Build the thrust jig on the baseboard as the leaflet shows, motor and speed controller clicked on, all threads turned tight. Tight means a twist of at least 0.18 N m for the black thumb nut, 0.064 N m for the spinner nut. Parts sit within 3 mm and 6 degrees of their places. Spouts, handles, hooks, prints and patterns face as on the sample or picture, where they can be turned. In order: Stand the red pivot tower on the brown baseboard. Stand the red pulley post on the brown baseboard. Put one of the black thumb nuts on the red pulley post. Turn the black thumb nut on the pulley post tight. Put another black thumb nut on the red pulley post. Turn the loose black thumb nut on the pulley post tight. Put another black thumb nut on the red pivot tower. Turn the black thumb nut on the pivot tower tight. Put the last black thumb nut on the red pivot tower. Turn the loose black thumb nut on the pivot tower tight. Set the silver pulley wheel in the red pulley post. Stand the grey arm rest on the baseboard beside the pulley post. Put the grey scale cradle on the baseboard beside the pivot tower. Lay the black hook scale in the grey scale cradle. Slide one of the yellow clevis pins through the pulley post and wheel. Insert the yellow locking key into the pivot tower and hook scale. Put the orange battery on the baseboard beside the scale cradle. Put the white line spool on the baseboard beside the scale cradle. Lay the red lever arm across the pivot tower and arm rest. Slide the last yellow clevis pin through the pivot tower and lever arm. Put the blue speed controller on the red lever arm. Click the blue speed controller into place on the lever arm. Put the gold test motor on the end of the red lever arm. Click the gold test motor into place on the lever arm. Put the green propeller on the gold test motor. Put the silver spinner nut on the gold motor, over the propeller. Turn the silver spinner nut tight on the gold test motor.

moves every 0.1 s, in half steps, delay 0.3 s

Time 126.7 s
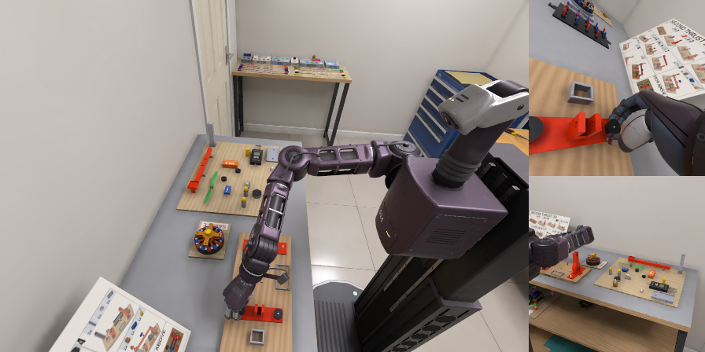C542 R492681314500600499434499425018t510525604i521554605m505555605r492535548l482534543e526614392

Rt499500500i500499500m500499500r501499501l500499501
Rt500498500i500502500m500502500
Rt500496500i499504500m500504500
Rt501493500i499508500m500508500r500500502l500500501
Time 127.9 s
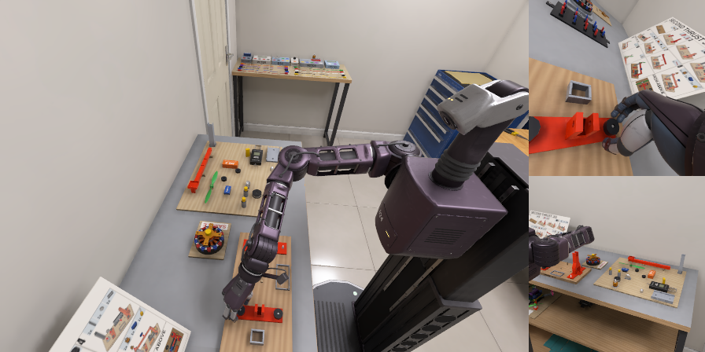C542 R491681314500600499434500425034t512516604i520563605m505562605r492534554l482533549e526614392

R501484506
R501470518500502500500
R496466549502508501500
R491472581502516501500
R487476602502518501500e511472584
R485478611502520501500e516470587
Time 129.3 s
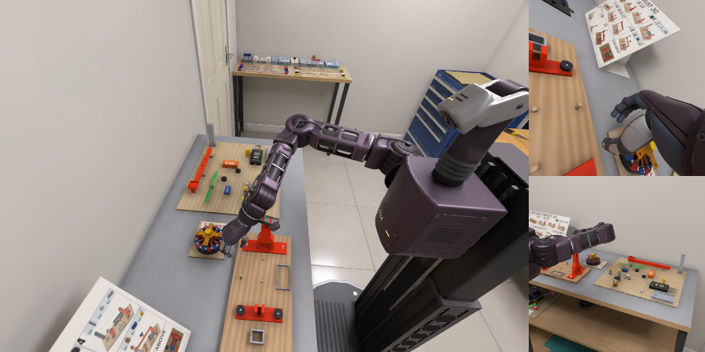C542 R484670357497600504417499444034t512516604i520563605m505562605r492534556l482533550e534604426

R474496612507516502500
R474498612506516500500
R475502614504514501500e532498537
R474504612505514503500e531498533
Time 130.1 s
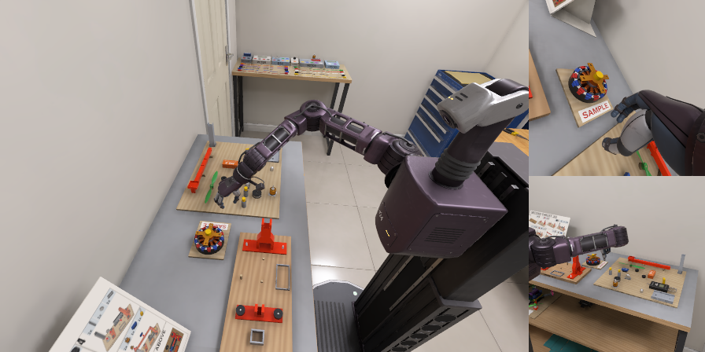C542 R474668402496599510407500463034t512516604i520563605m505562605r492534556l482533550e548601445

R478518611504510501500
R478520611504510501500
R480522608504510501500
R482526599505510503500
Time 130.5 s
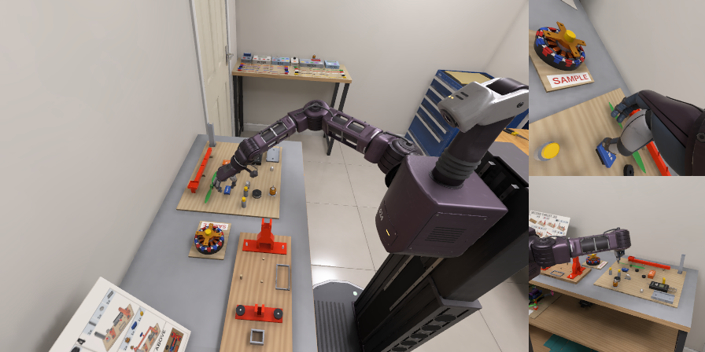C542 R469671425496599513404500471034t512516604i520563605m505562605r492534556l482533550e551603448

R488530577
R493530547502504501500
R499520519
hold
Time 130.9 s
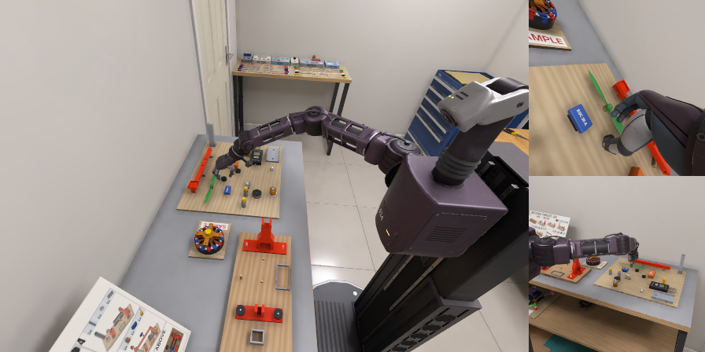C542 R465676446497599516402500478034t512516604i520563605m505562605r492534556l482533550e551610448

R501498498
hold
hold
R501498498
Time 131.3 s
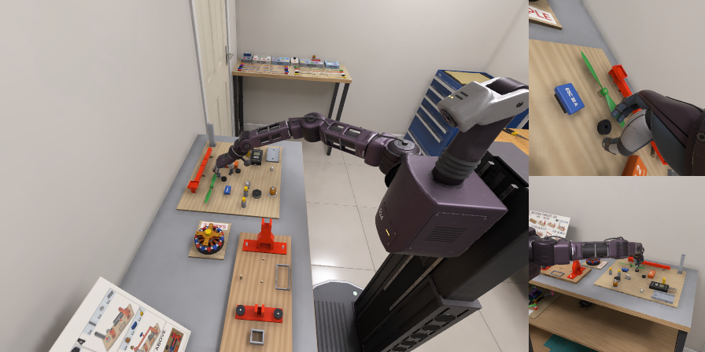C542 R464680453497599516402500480034t512516604i520563605m505562605r492534556l482533550e550614447

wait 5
R501496496
hold
hold
hold
R499510496
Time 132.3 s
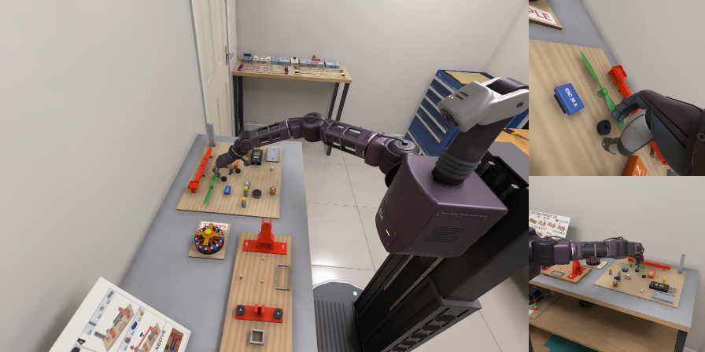C542 R464680453496599517402500480034t512516604i520563605m505562605r492534556l482533550e550614447

R497522495
R497530495
R499526496
R501516498
hold
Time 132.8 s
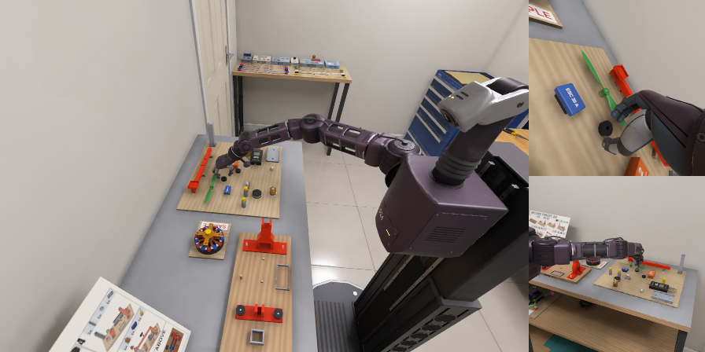C542 R463682452497599517402500480034t512516604i520563605m505562605r492534556l482533550e549616446

hold
hold
Rt501504500i500495500m500495500
hold
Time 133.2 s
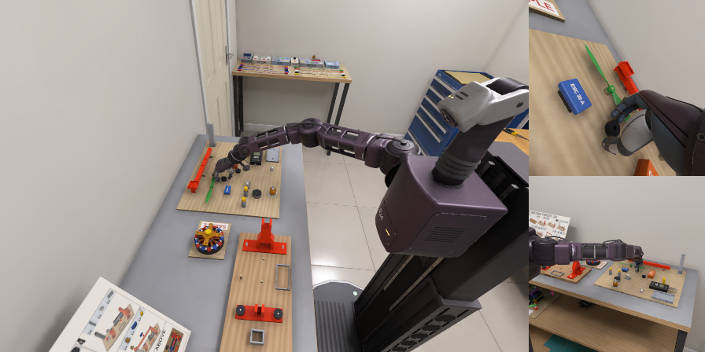C542 R463686452496599516402500480034t512516604i520563605m505562605r492534556l482533550e548618444

Rt500504500i500494500m500495500
Rt500504500i500494500m500495500
Ri500494500m500495500
Rt500503500i499494500m500495500
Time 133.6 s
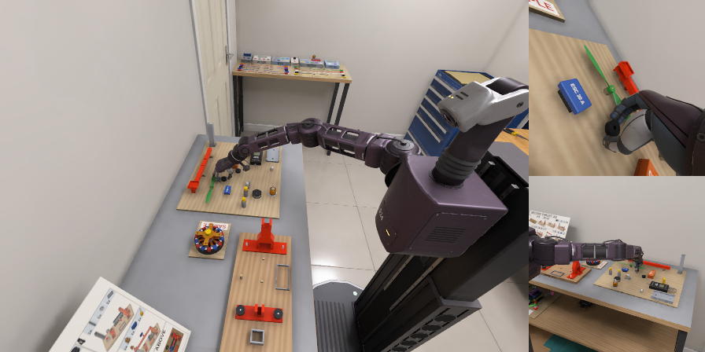C542 R463686452496599517402500480027t513519604i520559605m505558605r492534556l482533550e548618444

Rt500502500i499499500m500499500
Rt501507499i499498499m500498499r500500499l500500499
Rt501513497i499496498m500496498r500500497l500500498
Ri499495498l501500498
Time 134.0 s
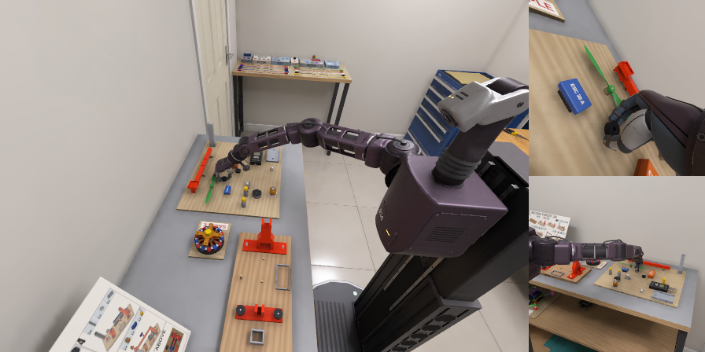C542 R463686452496599517402500480021t512520605i520554606m505554606r492534556l482533550e548618444

Rt501513496i499493498m500493497l501500498
Rt501512497r500500498l501500498
Rr500500498
Rr500500498l500500498
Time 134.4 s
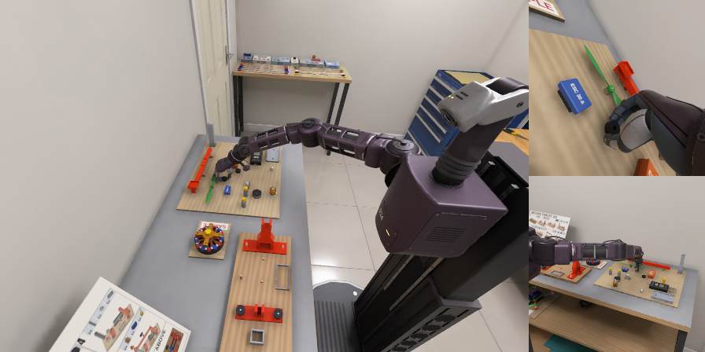C542 R463686452496599517402500480020t513522604i520554605m505555605r492534553l482533548e548618444

hold
R503494497r500500498l500500498
R505478495502498500500
R510460489502494500500e513466517
R529450476500482500500t500512497r500501498l500501499e532456535
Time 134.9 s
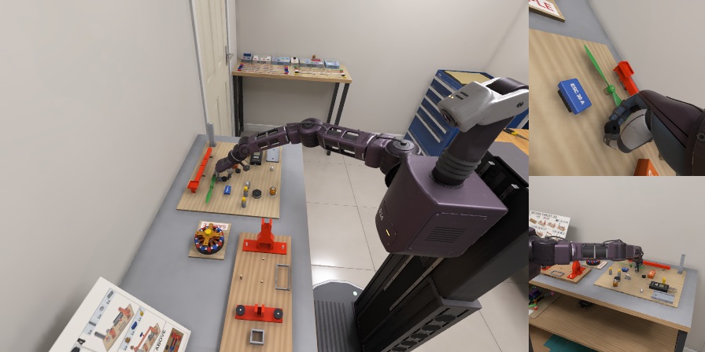C542 R463686452496599517402500480019t513522604i520554605m505554605r492534551l482533546e548618444

R552452460498472500500
R572454449498464500500
R582456442498460500500
R587456437500460500500r499501499l500501499
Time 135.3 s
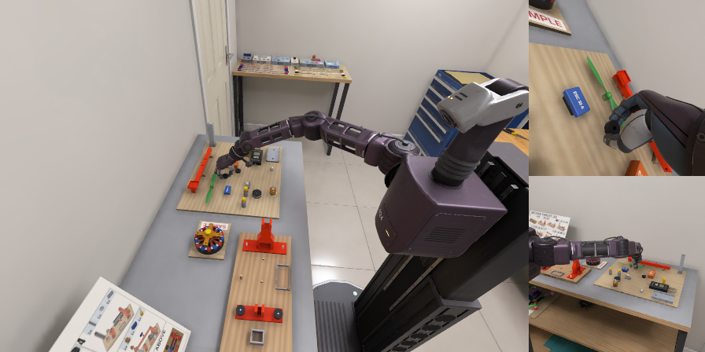C542 R466679449495598517404500472019t513522604i520554605m505554605r492534548l482533544e551613448

R591458434500460500500
R590460432500460500500
R588462431500460498500e558486525
R585464429500462498500e550488520
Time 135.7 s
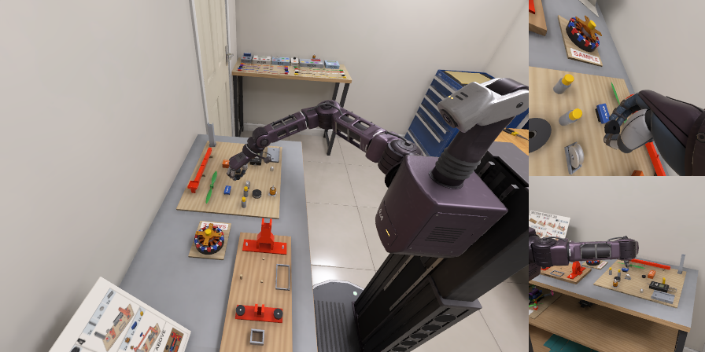C542 R481670439490598515414499449019t513522604i520554605m505554605r492535547l482534543e564607458

R584468425500462498500e545488515
R583472421500460498500
R580476418500460498500
R576480415500460498500
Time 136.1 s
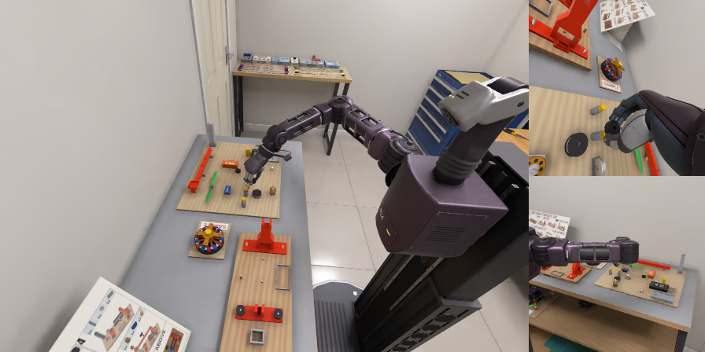C542 R498663425487598512430500428019t513522604i520554605m505554605r491535547l482535543e576604464

R571486412500460498500
R563494406500458500500
R556502403500460500500
R546512398500460498500
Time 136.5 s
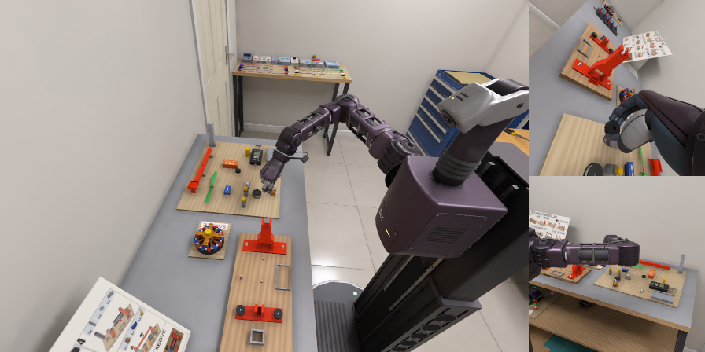C542 R513659410485598509451500413019t513522604i520554605m505554605r491535547l482535543e582603466

R538520396500460498500e429496471
R525532393500462498500e411500456
R513542396500464500500e407510449
R496550404498468500500e407522441
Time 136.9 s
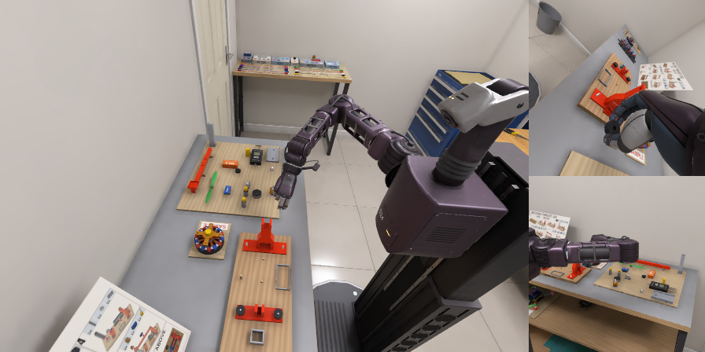C542 R524660391483598505477501403019t513522604i520554605m505554605r491535547l482535543e576603464

R487554415498474500500e418526438
R487552439500482500500
R492546467500490500500
R497526488
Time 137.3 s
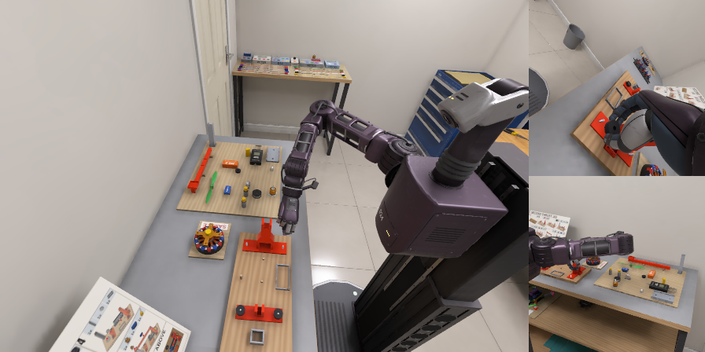C542 R525668371483599500501500400019t513522604i520554605m505554605r491535547l482535543e558604454

hold
R501502498
R501500498
hold
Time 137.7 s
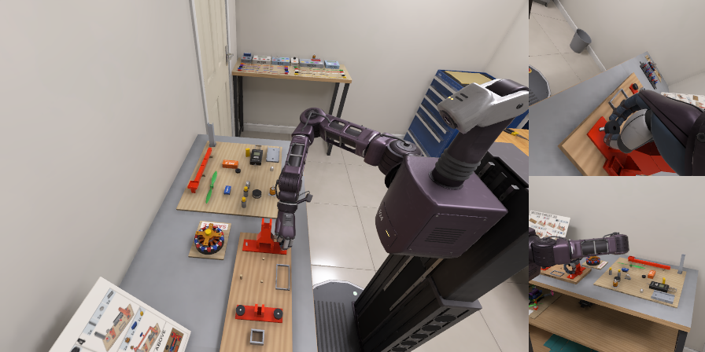C542 R523676365483599499507500400019t512522604i520554605m505554605r491535547l482535543e549609446

hold
hold
hold
R500500500
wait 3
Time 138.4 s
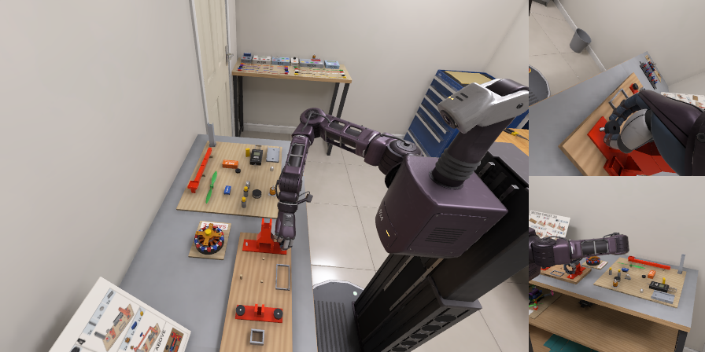C542 R524676365483599499507500400019t512522604i520554605m505554605r491535547l482535543e549609446

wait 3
R503502495
R507506494
R507506494501500498500
R503506497
R501506498
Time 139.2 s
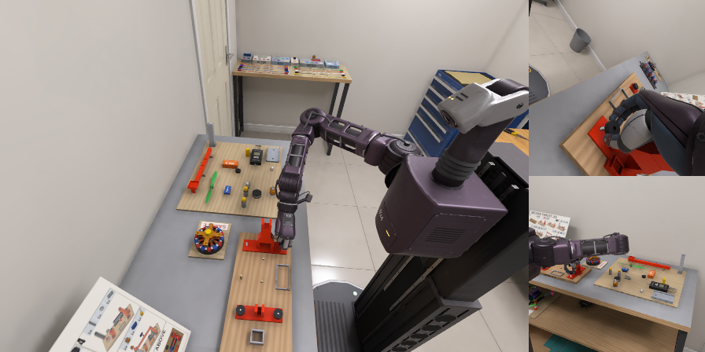C542 R523676365483599499507500400019t512522604i520554605m505554605r491535547l482535543e549610446

R501508498
R501506498
R501506498
hold
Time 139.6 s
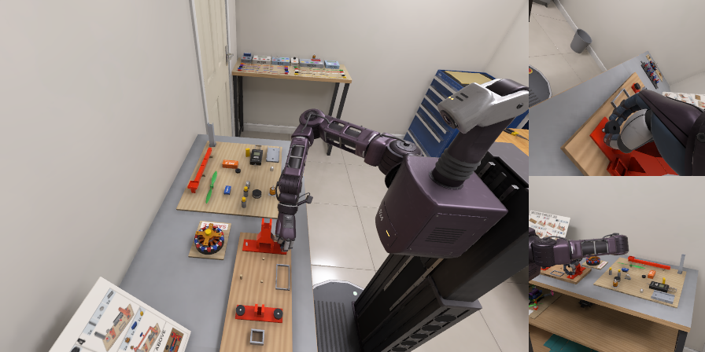C542 R524678365484599500507501400019t512522604i520554605m505554605r491535547l482535543e549610446

Rt500513497i500494499r500501500
hold
hold
hold
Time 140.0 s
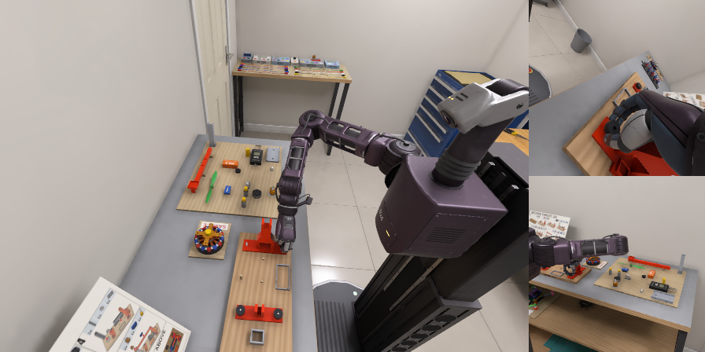C542 R524679365484599500507501400019t512522604i520554605m505554605r491535547l482535543e549611446

R502504500
R502510500
R500510498
R501508498
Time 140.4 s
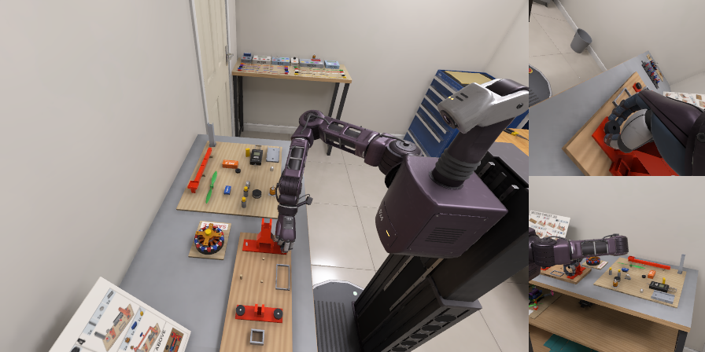C542 R524679365484599500507501400019t512522604i521553606m505554605r491536547l482535543e549611446

R502504500
R502500500
R501500498500500500500
Rt503512496m499493498
